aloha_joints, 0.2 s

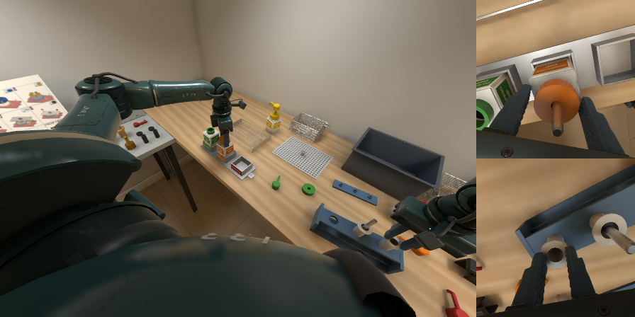R joints 95 51 -108 111 -92 75 -107, 421 -220 110, -1 0 -100, 24 97 0, 24. L joints 83 61 -93 86 -93 81 -13, 494 378 110, 0 0 -100, -63 -77 0, 57. Torso joints 471. Base. Camera 96 44 539, 57 38 -73, 55 -83 0
[1.456, 1.056, -1.623, 1.503, -1.620, 1.415, -0.234, 0.52, 1.650, 0.894, -1.892, 1.937, -1.614, 1.317, -1.863, 0.22, 0.471, 0.000, 0.000, 0.000]

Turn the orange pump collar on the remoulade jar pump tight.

[1.467, 1.054, -1.643, 1.501, -1.614, 1.406, 0.233, 0.52, 1.647, 0.893, -1.894, 1.936, -1.617, 1.314, -1.862, 0.22, 0.472, 0.000, 0.000, 0.000]
